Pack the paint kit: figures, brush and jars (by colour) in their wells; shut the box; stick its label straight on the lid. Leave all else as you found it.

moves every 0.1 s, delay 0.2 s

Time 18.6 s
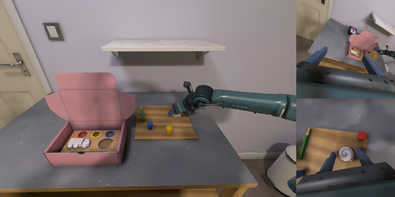C531 R533598382474577559591500541064e608546306 L386522272510552585597477503110e372558189 E479531

hold
hold
hold
hold
hold
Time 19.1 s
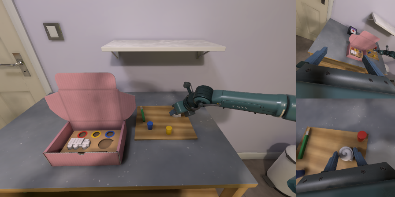C531 R533598382474577559591500541044e608546306 L386522272510552585597477503110e372558189 E479531

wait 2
R492487491500498500500
R483476481500494500500
R474477470499486499500
R467485463497478499500
R461488460497477499500
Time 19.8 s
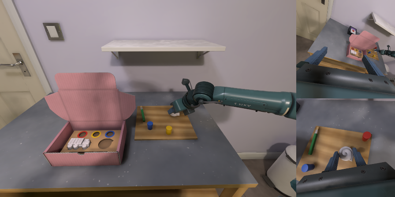C531 R528592376470577557588500547044e609545306 L386522272510552585597477503110e372558189 E479531

R457488459497480498500
R456487461498483498500e482490517
R456486463498485498500
R456485465498486499500
R455485466499487500500
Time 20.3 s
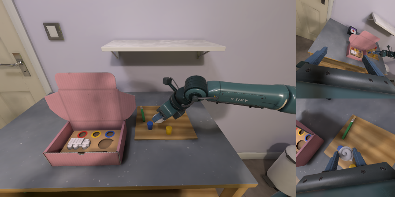C531 R506585355455580539565500576044e604542310 L386522272510552585597477503110e372558189 E479531

R453485468500487500500
R452486469500486500500e462489522
R450490471500484501500e460491520
R449496474501482503500e461495517
R450508484501479505500
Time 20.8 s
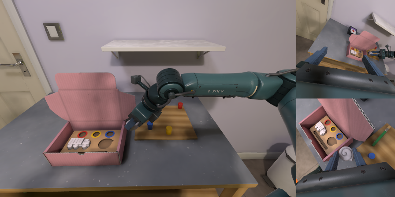C531 R481577336447581525543500590044e587537322 L386522272510552585597477503110e372558189 E479531

R455521493501476506500
R468529500501478505500
R482531504500483503500
R492525504500490501500
R498516502
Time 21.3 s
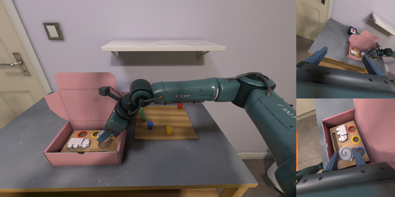C531 R458586330436577503504500600044e569542329 L386522272510552585597477503110e372558189 E479531

R501507500
R501502500500500500500
hold
hold
R501500501
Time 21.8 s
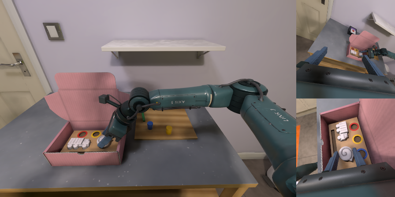C531 R457592331436577499498500600044e567547330 L386522272510552585597477503110e372558189 E479531

R501502502
R501504502
R501506500
R501507500
R500506500
R500503500
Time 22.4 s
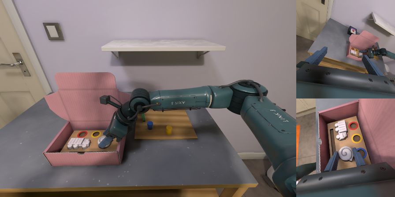C531 R457593331436577499498500600044e568548330 L386522272510552585597477503110e372558189 E479531

hold
hold
R500500500
R500500500500500500510
R500500500500500500507
hold
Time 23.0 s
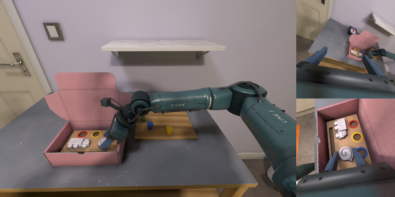C531 R457595331436577499498500600044e568549330 L386522272510552585597477503110e372558189 E479531

hold
R500499500
R500494500
R501487500
R509480501500501500500
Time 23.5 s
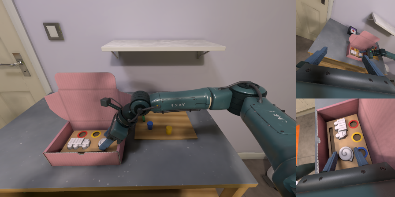C531 R457595331436577499498500600051e568549330 L386522272510552585597477503110e372558189 E479531

R519475502500504499500
R531476504500512495500e522479493
R539479505499520492495e525474490
R545484508498524491500
R548489513497525490492
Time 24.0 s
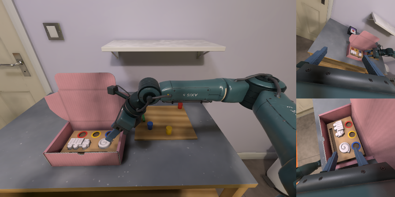C531 R468583332440580507511500599051e575542328 L386522272510552585597477503110e372559189 E479531

R547494521496525490500
R545499528495525490496
R540503535495525491500
R533506540495525492495
R522508545494525493500e488496506
